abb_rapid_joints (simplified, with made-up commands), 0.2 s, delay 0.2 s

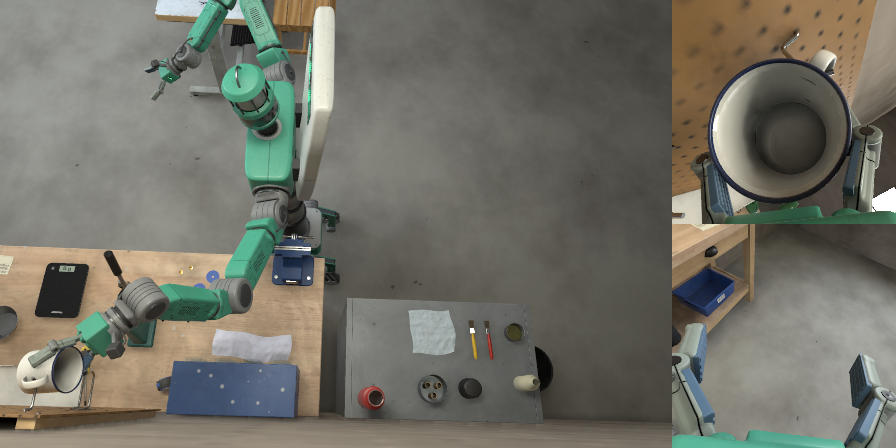R joints 145 57 27 130 -149 -32 90, 548 -297 294, 82 26 -50, 31 -95 0, 116. L joints 155 64 94 56 41 62 77, 373 830 892, 70 70 14, 20 -38 90, 82. Torso joints 433. Base. Camera -144 878 1865, -4 -36 -93, -100 -1 4
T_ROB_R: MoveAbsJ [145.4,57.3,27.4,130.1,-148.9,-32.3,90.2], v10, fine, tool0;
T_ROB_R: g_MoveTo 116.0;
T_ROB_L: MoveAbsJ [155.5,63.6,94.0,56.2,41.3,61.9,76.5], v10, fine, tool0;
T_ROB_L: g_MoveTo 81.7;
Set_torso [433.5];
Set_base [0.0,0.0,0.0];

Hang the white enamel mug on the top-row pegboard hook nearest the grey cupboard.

T_ROB_R: MoveAbsJ [145.5,57.4,27.4,130.1,-148.9,-32.3,90.1], v10, fine, tool0;
T_ROB_L: MoveAbsJ [154.7,67.3,93.8,59.4,42.8,58.5,73.3], v80, fine, tool0;
T_ROB_L: g_MoveTo 69.5;
Set_base [-0.1,0.1,0.0];
